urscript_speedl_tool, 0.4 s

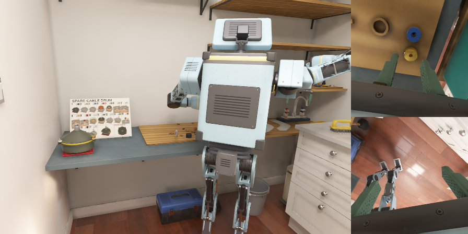R 787 242 1370, 0 100 0, 93 0 -38, 110. L 302 500 1572, 0 100 -1, 97 0 25, 40. Base. Camera 1359, 1 25 97, 100 -3 0

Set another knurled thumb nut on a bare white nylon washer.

speedl(in_tool([0.000, 0.000, 0.000, 0.00, 0.00, 0.00]), a=5) # right
rq_move(0) # right
speedl(in_tool([0.003, 0.006, 0.040, 0.00, 0.00, 0.00]), a=5) # left
rq_move(162) # left
set_base([0.000, 0.000, 0.000])
